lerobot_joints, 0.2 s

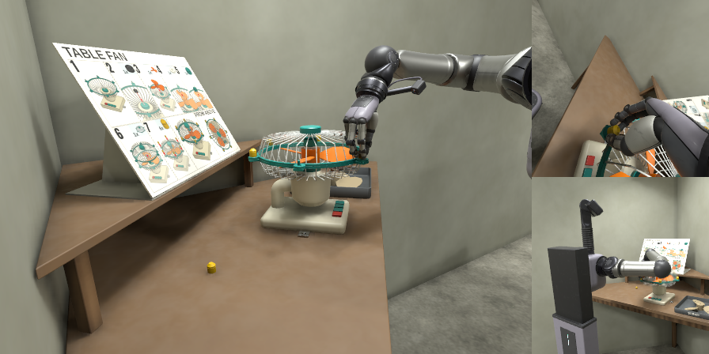R joints 131 88 57 132 -70 -61 -22, 364 -166 951, -1 -1 -100, 44 90 -1, 11, tips 12 27 104, 20 50 105, 5 52 105, -9 37 47. Torso joints 714. Base. Camera 349 541 1096, 30 -92 -27, -95 -30 -4
{"j1.pos": 131.1, "j2.pos": 88.0, "j3.pos": 57.4, "j4.pos": 132.3, "j5.pos": -70.2, "j6.pos": -61.2, "j7.pos": -22.1, "grip.pos": 14, "thumb_x.pos": 12.1, "thumb_y.pos": 26.8, "thumb_z.pos": 103.7, "index_x.pos": 20.4, "index_y.pos": 49.8, "index_z.pos": 104.9, "middle_x.pos": 4.6, "middle_y.pos": 51.9, "middle_z.pos": 104.8, "ring_x.pos": -8.7, "ring_y.pos": 36.7, "ring_z.pos": 46.7, "t1.pos": 714.3, "forward.pos": 0.0, "left.pos": 0.0, "turn_left.pos": 0.0}

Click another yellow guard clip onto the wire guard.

{"j1.pos": 133.1, "j2.pos": 87.0, "j3.pos": 59.1, "j4.pos": 131.6, "j5.pos": -67.7, "j6.pos": -63.4, "j7.pos": -21.1, "grip.pos": 24, "thumb_x.pos": 12.1, "thumb_y.pos": 22.8, "thumb_z.pos": 103.7, "index_x.pos": 20.4, "index_y.pos": 55.8, "index_z.pos": 105.0, "middle_x.pos": 4.6, "middle_y.pos": 55.1, "middle_z.pos": 104.8, "ring_x.pos": -8.7, "ring_y.pos": 35.7, "ring_z.pos": 48.7, "t1.pos": 714.3, "forward.pos": 0.0, "left.pos": -0.1, "turn_left.pos": 0.0}
